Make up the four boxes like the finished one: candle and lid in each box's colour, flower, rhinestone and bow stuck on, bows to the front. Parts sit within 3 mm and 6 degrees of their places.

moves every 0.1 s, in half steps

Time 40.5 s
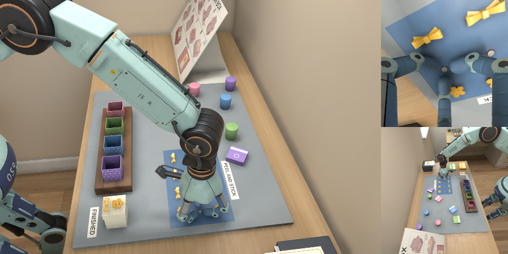C541 R506662363500600500572500569017t500483632i514508632m486508632e437551380

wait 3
Ri501500501
Rt500505501i497498501m504498501
hold
Ri496498500m504498500
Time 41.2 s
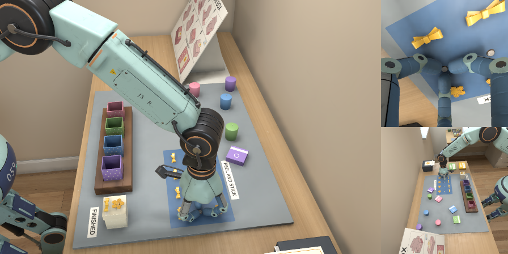C541 R506662363500600500572500569010t500488632i512507632m489507633e437551380

Rt500504500i496498500m504497500
Rt500504500i496498500m504497500
Rt500504500i496498500m504497500
Rt500499500i496498500m499500500
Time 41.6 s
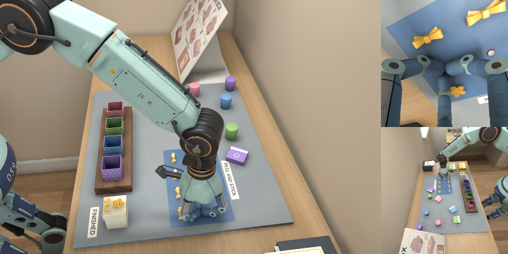C541 R506662363500600500572500569004t500491633i509506633m491505633e437551380

Rt500502498i497498497m504498497
Rt500507495i491494492m510494492
Rt500512491i486491487m517491486
Rt500513491i484491486m518490485
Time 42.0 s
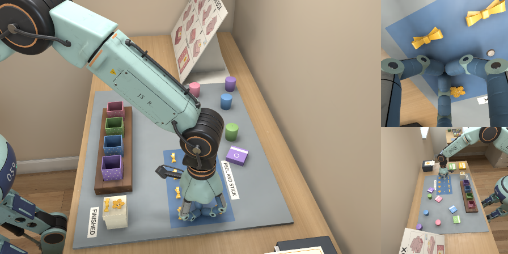C541 R506662363500600500572500569004t500491632i509505632m491505632e437551380

hold
hold
hold
R500504500
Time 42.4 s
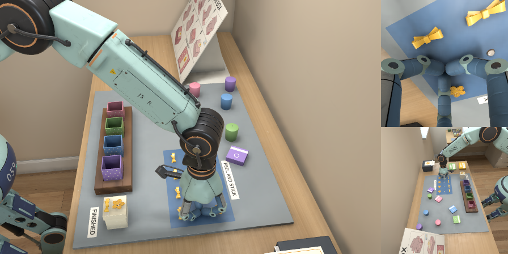C541 R506662363500600500572500569004t500491632i509506632m491505632e437551380

hold
hold
R498504499
Rt500510493i486491489m514492488
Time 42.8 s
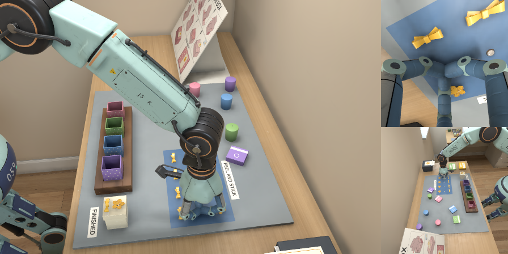C541 R506662363500600500572500569000t500494630i506504630m494503630e437551380

hold
Rt500502503i499499503m502499503
Rt500502502i498498502
R500504500i498498502
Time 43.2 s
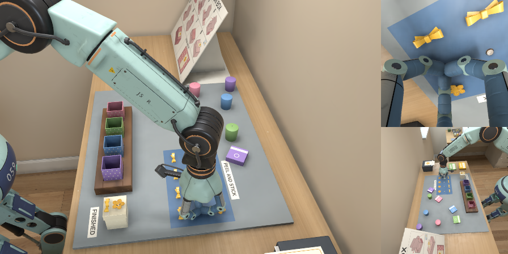C541 R506661363500600500572500569000t500493634i506504632m494504632e437550380

Rt500505496i494496496m506496496
R502502501i494496496
Rt500504497i497498498m503498498
Rt500503498
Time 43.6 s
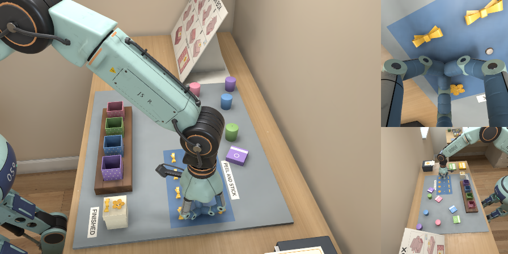C541 R506661363500600500572500569000t500493633i506504632m494503632e437550380

Ri498498498
Rm503499498
Rt500503498
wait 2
R500498500t500501498i500499499m501500499
R500496500t500495499i504502500m496503500
R500492500t500490500i508504501m492505500
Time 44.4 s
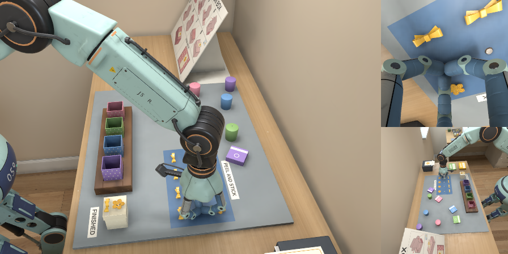C541 R506661363500600500572500569001t500491633i508504632m493504632e436550380

R500488500i508504501m491505500
R500490500t500494500
Ri503502500m497502500
Ri501501500
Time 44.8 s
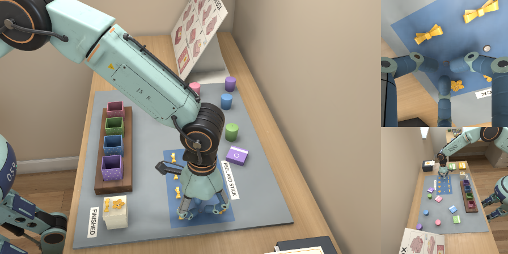C541 R506659363500600500572500569019t500482633i515508633m485509632e436549380

hold
Rt500501500i499500500m501499500
R500502500500494500500
R500502500500484500500
R499506502500480500500
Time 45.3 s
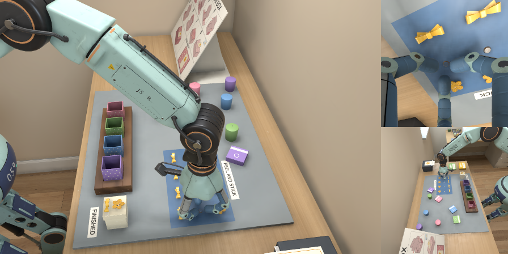C541 R506659363500600500568500573017t500483633i515508633m486508632e436549380

R499510504500478500500
R501512503500484500500
R502512501
R500512500
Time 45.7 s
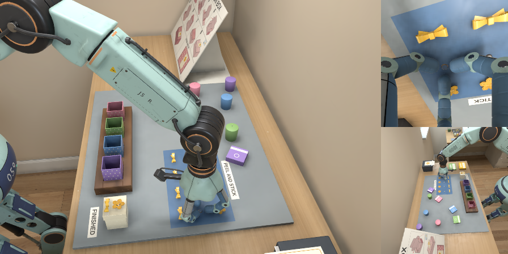C541 R506661363500600500560500580017t500483633i514508633m486508632e437550380

R500508500
R500506500
hold
hold
Rt500499501i501501501
Rm499500501
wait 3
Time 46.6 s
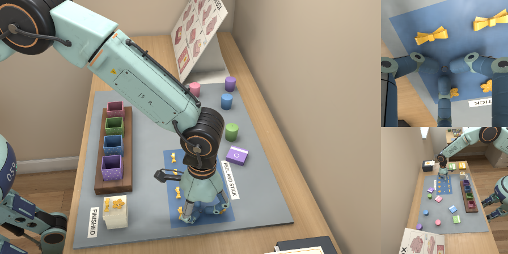C541 R507662364500600500560500580017t500484632i514508632m486508632e437551380

Rt500504501i497498501m504498501
hold
Rt500504500i496498500m504498500
Rt500504500i496498500m504497500
Rt500504500i496498500m504497500
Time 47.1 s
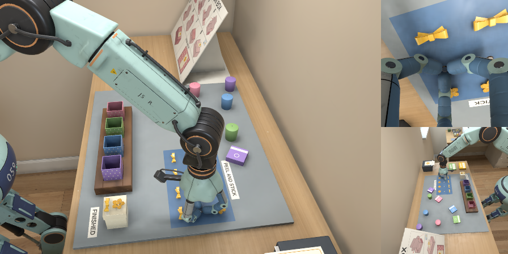C541 R507662364500600500560500580008t500488632i510506632m490506632e437551380

Rm504498500
Rt500504500i496498500m499500500
Rt500503497i495497496m505497496
Rt500508494i489493491m512493491
Rt500512490i484490485m518490484
hold
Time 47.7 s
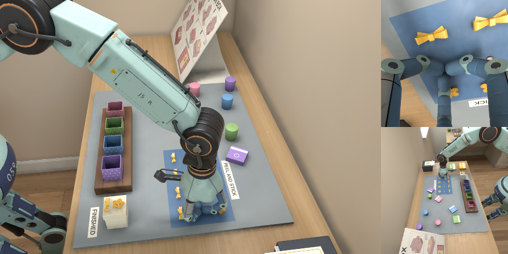C541 R507662364500600500560500580004t500491632i509505632m491505632e437551380

hold
hold
R498504499
hold
